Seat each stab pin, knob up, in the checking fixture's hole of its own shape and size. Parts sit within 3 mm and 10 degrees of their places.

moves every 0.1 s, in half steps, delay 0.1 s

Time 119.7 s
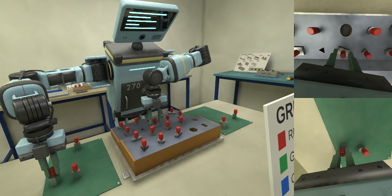C517 R417582347500600500591500542015e369519406 L501578413499600500597501526034e567506452

R526400510 L514454501
R548402516 L535460502500498500500
R569418522 L553474503500496500500
R590446529e541476470 L569488502
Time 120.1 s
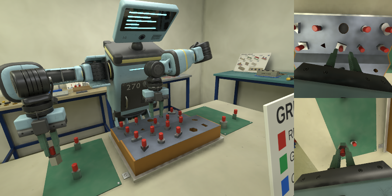C517 R422564348501600500591500542015e370515405 L504569413499600500596501527034e570502455

R601472533500498500500e547476469 L574498503502498500500
R606486534 L576502505502498500500
R606492534 L576502505500498500500
R608496536 L578504504
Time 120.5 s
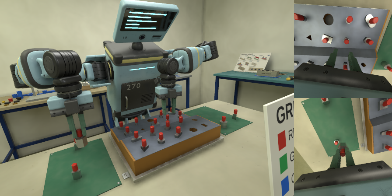C517 R444556355500600499591500542015e380510398 L520568414499600500596501529034e581501461

R610494535 L576502505500498500500e543496537
R608494534 L576502505500496500500e539498536
R606494534 L576502505e539502538
R608494534502498500500 L576504505
